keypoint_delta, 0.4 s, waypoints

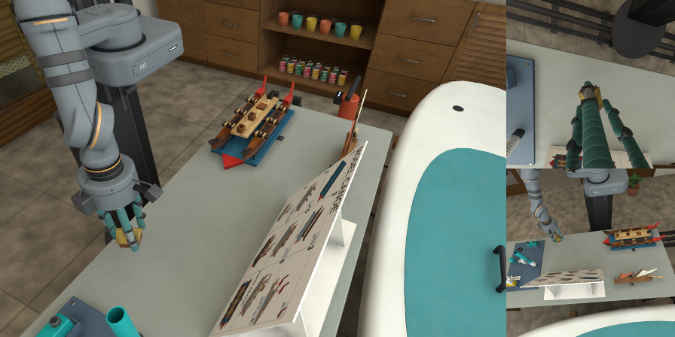R -260 610 431, -1 100 -1, -49 0 87, 51. Base. Camera 685, 2 68 73, 100 -2 0

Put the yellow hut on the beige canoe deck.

R569457624510501520493500484 B500500500
